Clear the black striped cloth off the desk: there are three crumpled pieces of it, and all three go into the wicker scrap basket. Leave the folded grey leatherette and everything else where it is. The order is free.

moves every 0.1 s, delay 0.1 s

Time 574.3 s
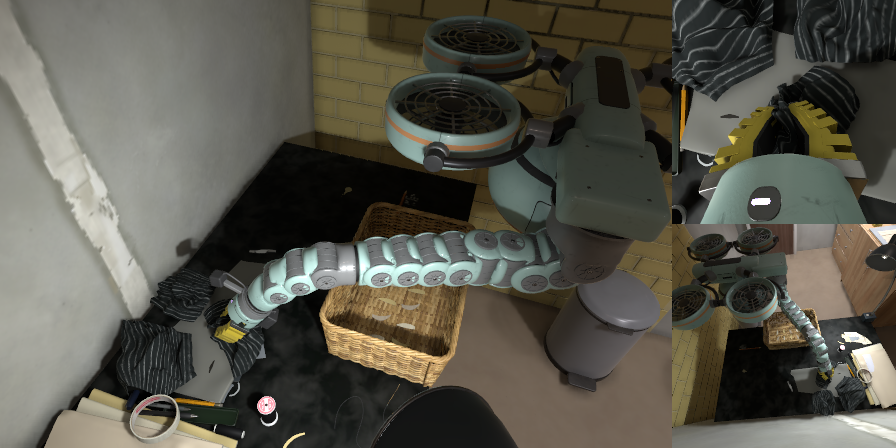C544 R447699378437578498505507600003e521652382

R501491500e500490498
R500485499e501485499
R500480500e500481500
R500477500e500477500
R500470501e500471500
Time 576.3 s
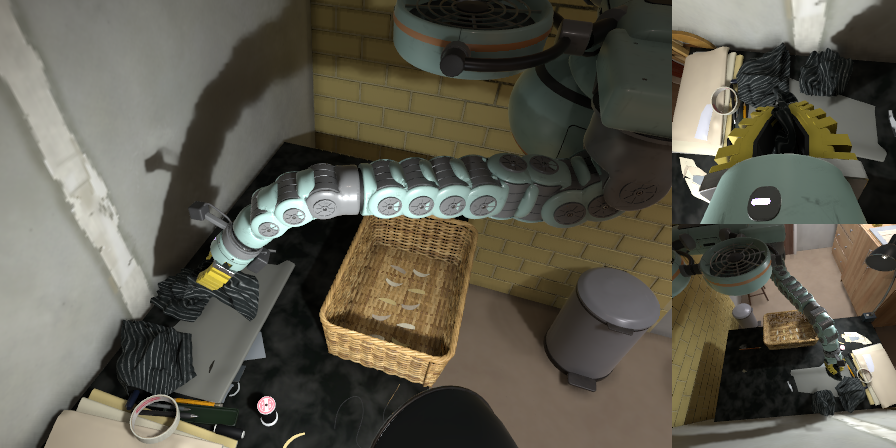C544 R447653377437578498505507600003e521605382

R500475500e500475500
R500475500e500475500
R501477500e500476500
R500479500e500478499
R500485500e500483499
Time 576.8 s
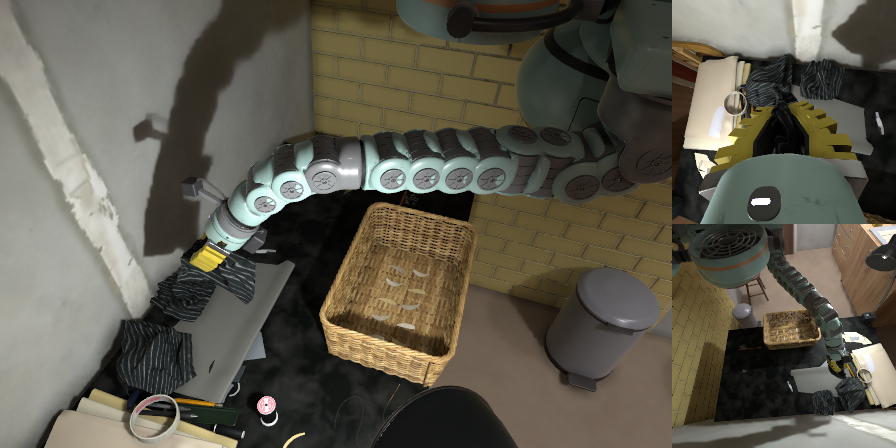C544 R447641377437578498506507600003e521593382

R500490500
hold
hold
hold
hold
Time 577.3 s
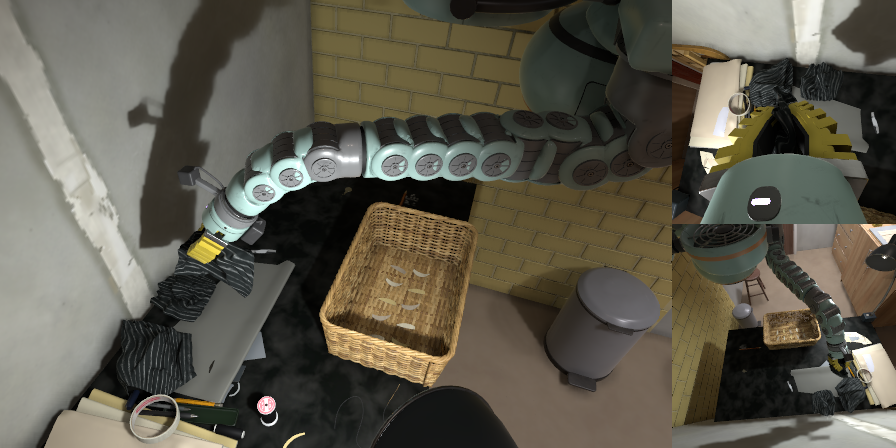C544 R447637377437578498506507600003e521591382

R500499500
hold
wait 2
Re501506499
Re501511497
R501500500
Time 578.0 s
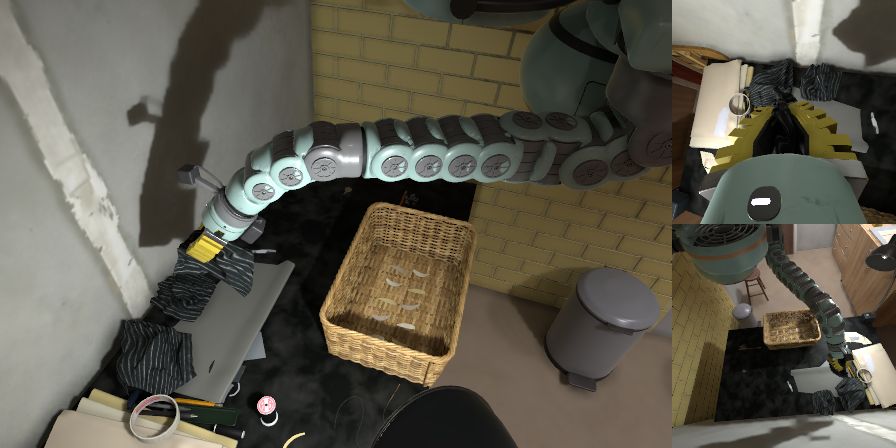C544 R447637378437578498506507600003e521592381

R504501500501500500500
R509500501500501501500
R513501501
R514501503499502501500
R512500502499502501500
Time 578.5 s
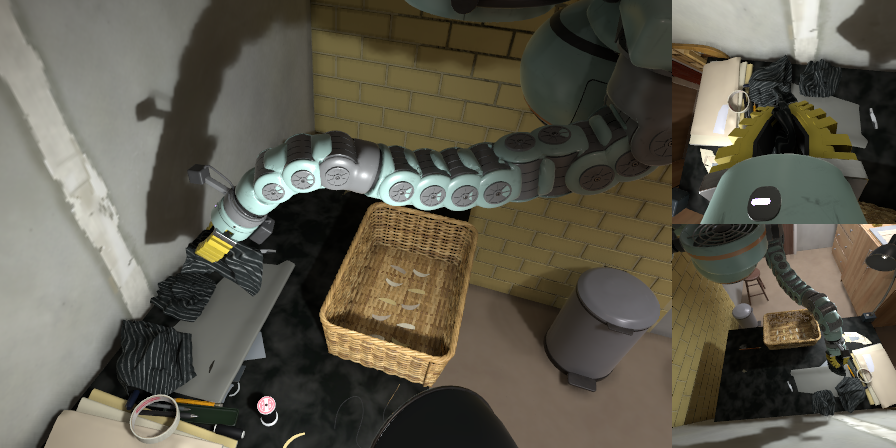C544 R452637378436577498507508599003e525604381

R513501501499502501500
R513501501499501501500
R513501501499501501500
R515501502498502501500
R521501503498503502500
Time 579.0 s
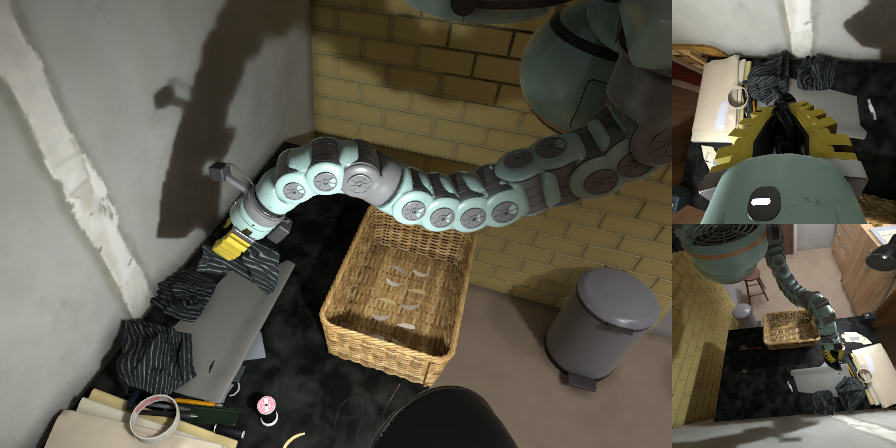C544 R459637379434575499509510599003e531612380

R527501504498503502500
R530502503497503502500
R534502504497504502500
R539502506496505503500
R544503507496506503500
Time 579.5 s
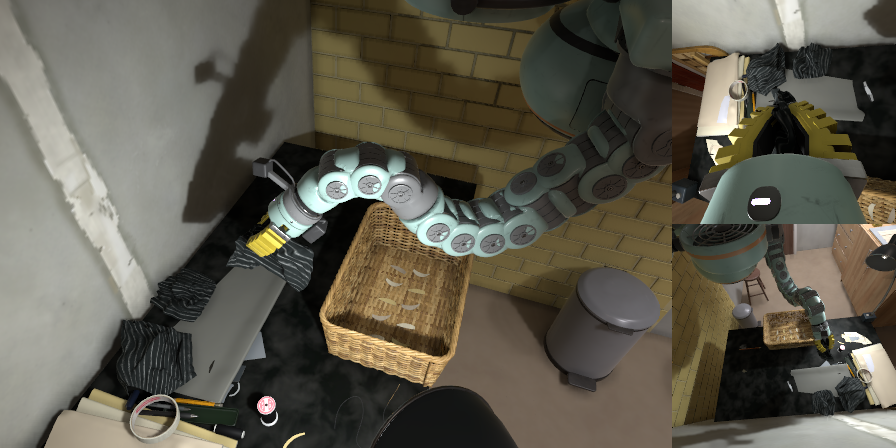C544 R475637381430572499515516598003e543624378

R548504508495508502500e535523503
R548505509494508502500e535521511
R538508507495507499500e526515513
R525510505496506496500e514507512
R516510503496505494500e507502518
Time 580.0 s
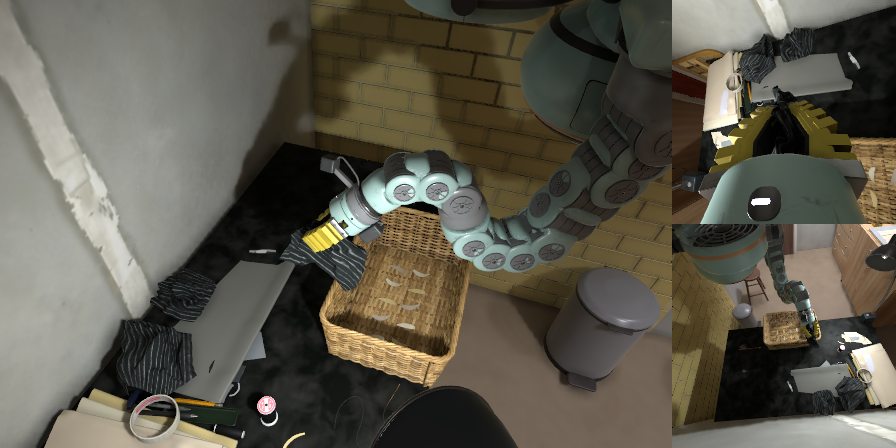C544 R496640385429571502527524593003e558633382

R515509503496505494500e507498533
R518513505496505493500e509495542
R526524506495508490500e516498539
R533535507492511488500e522504530
R536544506491512488500e528510522
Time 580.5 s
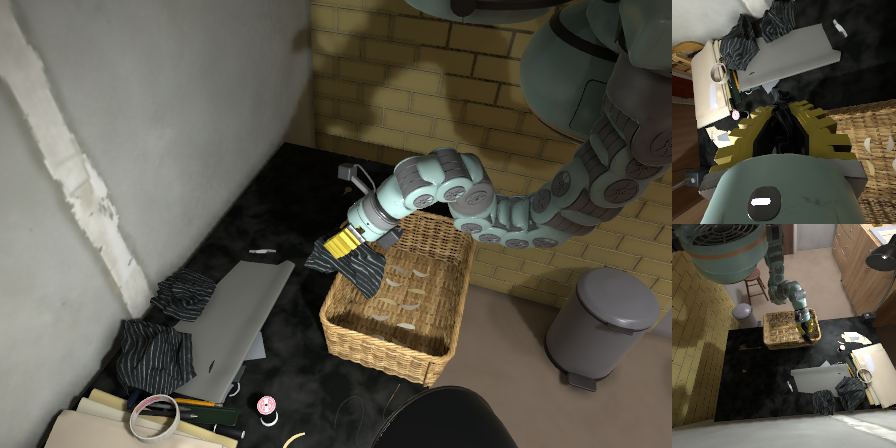C544 R507649387440580504541527587003e565633398

R534548506492512489500e532512519
R531551504493511493500e535511518
R528551503494510497500e537513514
R525552503495508500500
R522550503496506502500
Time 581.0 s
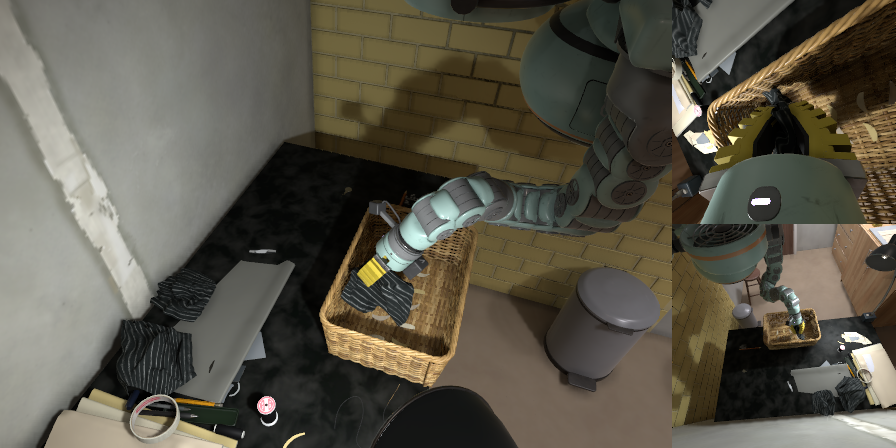C544 R523674388449586505559531574003e583640405

R514533502
hold
R498499500
hold
hold
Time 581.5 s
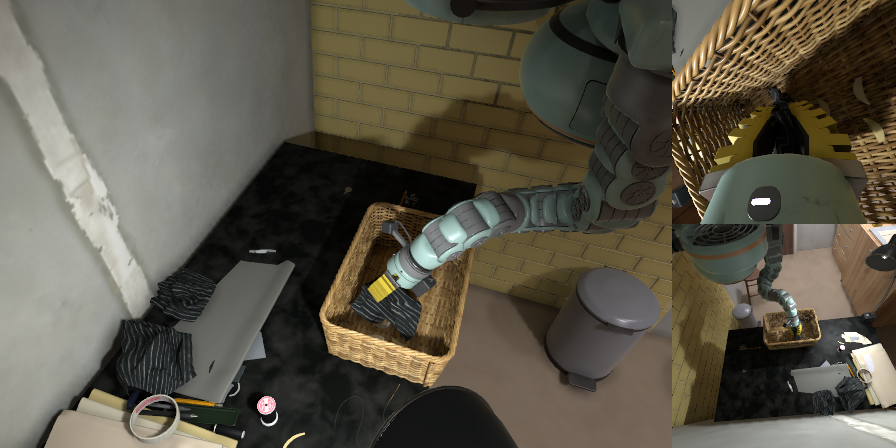C544 R526682389448585505561533572003e589643406

hold
R500500500500500500540
R500500500500500500540
R500500500500500500540
R500500500500500500540
R500500500500500500540
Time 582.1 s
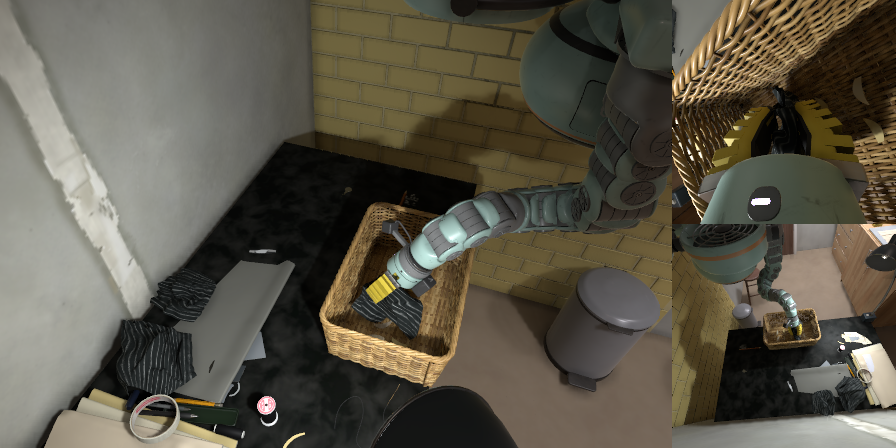C544 R526682389448585505561533572027e589643406

R500500500500500500534
hold
hold
hold
hold
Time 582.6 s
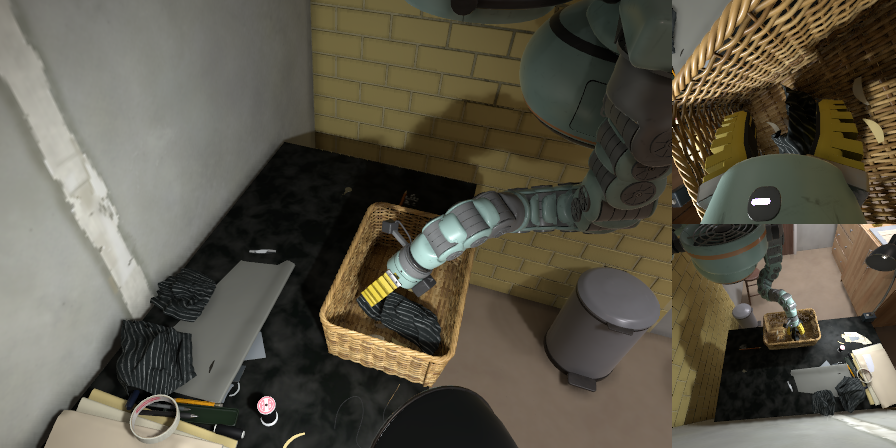C544 R526682389448585505561533572063e589643406

hold
hold
hold
hold
hold
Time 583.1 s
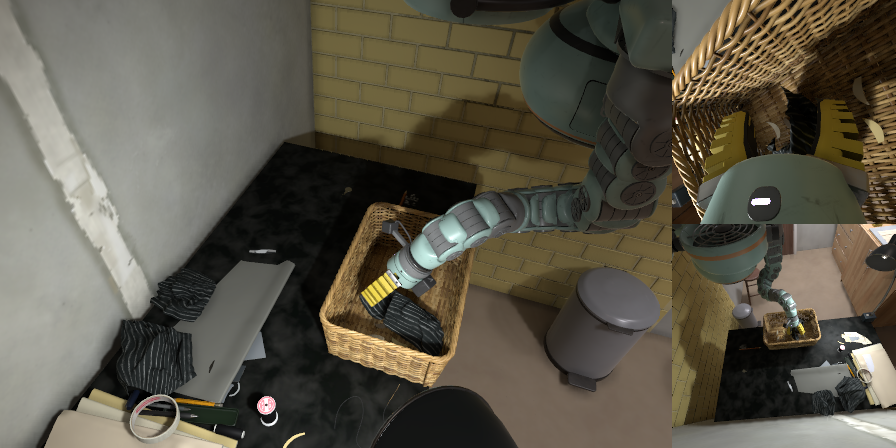C544 R526682389448585505561533572063e589643406

R491480503497507499500
R482462507493513498500
R475453509491516499500e464482502
R479463509491517497500e465479506
R484473510491518498500e472480508
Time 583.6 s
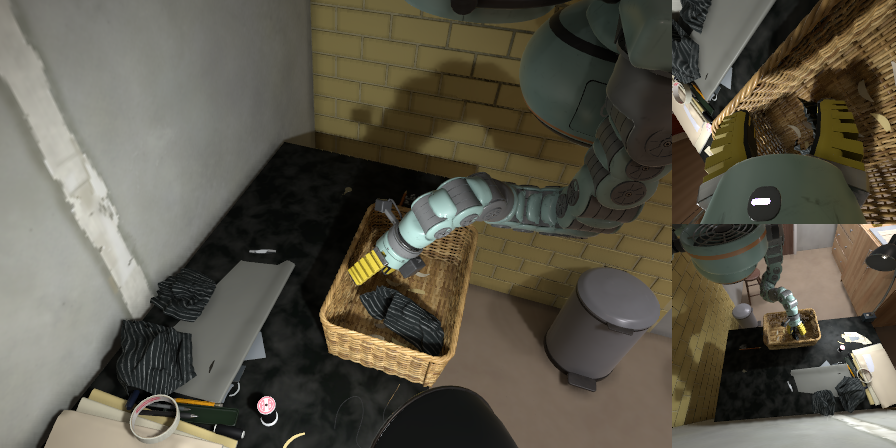C544 R519667392451587506574538555063e577637406

R486481511491518500500e481484508
R489486515492518501500e488487510
R492488518492518501500e492488511
R494489521492518501500e496489513
R495490523492518501500e498488515
